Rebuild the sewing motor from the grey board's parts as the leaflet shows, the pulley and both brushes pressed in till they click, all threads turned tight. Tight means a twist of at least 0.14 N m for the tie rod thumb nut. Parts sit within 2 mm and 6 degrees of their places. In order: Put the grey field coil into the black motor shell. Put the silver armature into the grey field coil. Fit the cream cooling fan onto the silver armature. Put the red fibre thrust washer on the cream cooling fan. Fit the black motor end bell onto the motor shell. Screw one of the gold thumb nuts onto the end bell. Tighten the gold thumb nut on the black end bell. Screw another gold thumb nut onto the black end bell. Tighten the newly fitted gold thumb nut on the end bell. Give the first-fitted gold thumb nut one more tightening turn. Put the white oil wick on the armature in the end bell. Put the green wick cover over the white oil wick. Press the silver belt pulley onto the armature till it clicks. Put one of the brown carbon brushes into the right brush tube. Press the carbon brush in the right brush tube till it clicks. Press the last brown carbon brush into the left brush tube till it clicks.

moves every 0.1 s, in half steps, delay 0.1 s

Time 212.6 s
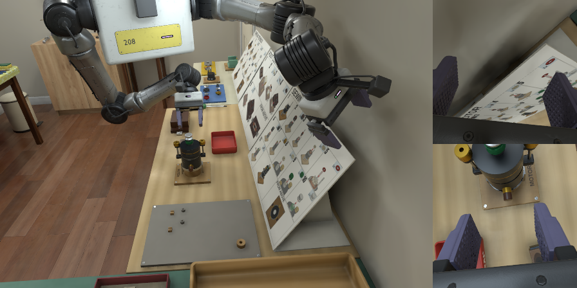C532 R469618473504573432400500495060e393616514 L561572382560579513436557449094e546536457

done
